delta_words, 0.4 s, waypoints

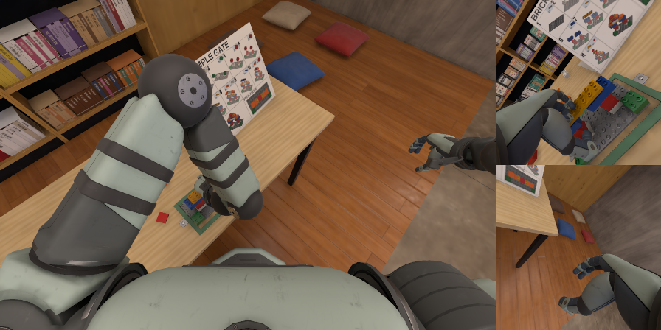R 440 485 275, -1 100 -1, 18 1 98, 44, tips 13 11 104, 20 67 105, 5 68 105, -8 34 55. L -110 617 234, -2 100 2, 71 3 -70, 28, tips 13 -11 91, 14 -67 88, 5 -36 62, -8 -34 55. Base. Head 0 62. Camera 1423, 0 88 47, 100 0 0

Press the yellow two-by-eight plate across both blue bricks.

R away 1 tipaway 0 close 1t500500500i500501500m500500500r500500500 L right 3 down 15 near 3 tipnear 1 tipright 1 open 1t500500500i499498505m500500500r500500500 B500500500
